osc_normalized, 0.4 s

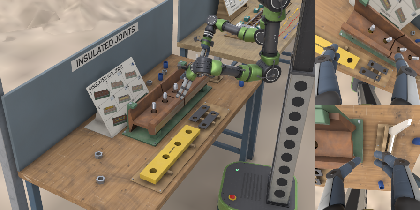R 449 -286 161, 12 1 -99, -14 -99 -3, 30, tips 0 -24 145, 12 23 147, -12 23 147. L 468 283 281, 50 -10 -86, 14 -97 20, 126, tips 0 75 145, 12 -74 147, -12 -74 147. Base. Camera 84 2202 1415, 22 -82 -54, -97 -26 0

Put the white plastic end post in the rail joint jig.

[-0.002, 0.000, 0.001, 0.000, 0.000, 0.000, 0.52, 0.000, 0.000, 0.000, 0.000, 0.000, 0.000, 0.000, 0.000, 0.000, -0.002, 0.000, 0.001, 0.000, 0.000, 0.000, -1.00, 0.000, 0.000, 0.000, 0.000, 0.000, 0.000, 0.000, 0.000, 0.000, 0.005, -0.124, 0.104]
